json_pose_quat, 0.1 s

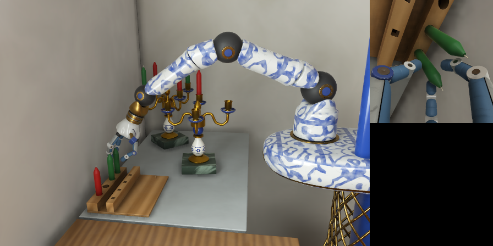R 755 99 910, 47 7 -88, 88 -1 47, 36, tips 0 -26 146, 22 13 147, -23 13 146. Base. Camera 258 1178 1395, 21 -93 -30, -98 -21 -3
{"arm": {"position": [0.755, 0.099, 0.910], "rotation": [0.146, 0.685, 0.687, 0.196], "gripper": 0.036, "thumb": [0.000, -0.026, 0.146], "index": [0.022, 0.013, 0.147], "middle": [-0.023, 0.013, 0.146]}, "base": [0.000, 0.000, 0.000]}

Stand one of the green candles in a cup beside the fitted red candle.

{"arm": {"gripper": 0.027, "thumb": [0.000, -0.022, 0.146], "index": [0.017, 0.010, 0.147], "middle": [-0.019, 0.011, 0.146]}}
